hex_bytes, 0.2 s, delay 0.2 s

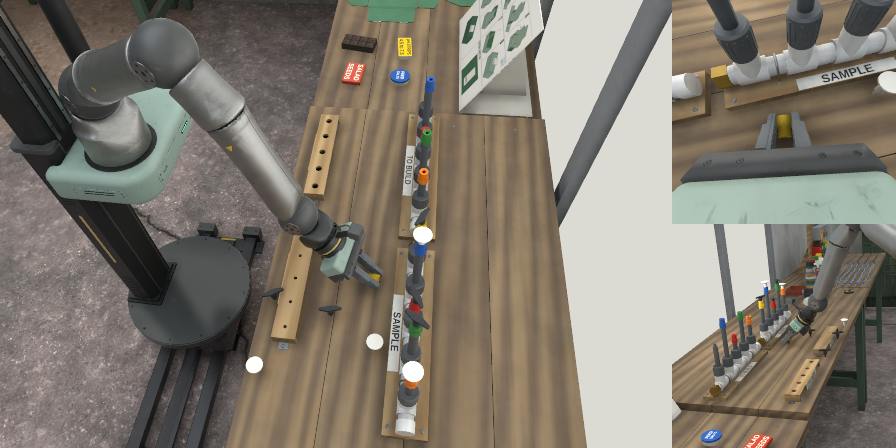R 30 941 532, 64 74 -20, -30 0 -95, 20. Camera 959, -4 81 58, 100 5 0

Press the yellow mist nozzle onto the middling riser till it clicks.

82B7436038017F9826FFF
